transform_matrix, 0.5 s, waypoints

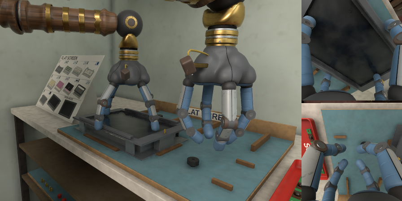R 523 -277 877, 0 0 -100, 65 76 0, 43, tips 0 -33 179, 29 0 178, 0 29 178, -29 0 178. L 528 30 848, -1 0 -100, -100 -8 1, 195, tips 0 108 179, 116 0 177, 0 -107 179, -116 0 177. Camera 145 -500 1026, 66 73 -18, 75 -67 2
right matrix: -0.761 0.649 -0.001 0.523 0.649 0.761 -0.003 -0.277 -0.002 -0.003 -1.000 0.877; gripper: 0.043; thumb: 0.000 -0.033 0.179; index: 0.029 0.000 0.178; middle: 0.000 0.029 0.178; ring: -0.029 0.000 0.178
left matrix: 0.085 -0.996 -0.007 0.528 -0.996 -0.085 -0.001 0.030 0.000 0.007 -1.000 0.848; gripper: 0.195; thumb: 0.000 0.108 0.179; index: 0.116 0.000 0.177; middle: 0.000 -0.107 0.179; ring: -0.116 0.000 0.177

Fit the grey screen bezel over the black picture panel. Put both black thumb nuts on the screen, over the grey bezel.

right gripper: 0.042; thumb: 0.000 -0.031 0.179; index: 0.031 0.000 0.179; middle: 0.000 0.031 0.179; ring: -0.031 0.000 0.179
left matrix: 0.085 -0.996 -0.006 0.527 -0.996 -0.085 -0.001 0.030 0.000 0.006 -1.000 0.847; thumb: 0.000 0.118 0.175; middle: 0.000 -0.119 0.175
